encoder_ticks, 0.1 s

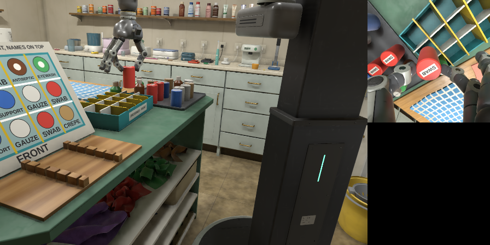R joints -38 54 30 89 -48 54 -43, 377 521 973, 0 0 -100, -35 94 0, 41, tips 0 -34 175, 30 95 176, 0 31 177, -30 98 175. Torso joints 911. Base. Camera -705 506 1109, 93 -19 -33, -19 -98 5
1619,2660,2391,3062,1502,2663,1556,41,0,-34,175,30,95,176,0,31,177,-30,98,175,911,0,0,2048

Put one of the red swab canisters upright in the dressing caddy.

1615,2674,2385,3058,1499,2651,1563,27,0,-10,167,30,94,177,0,-7,162,-30,98,175,911,0,0,2048
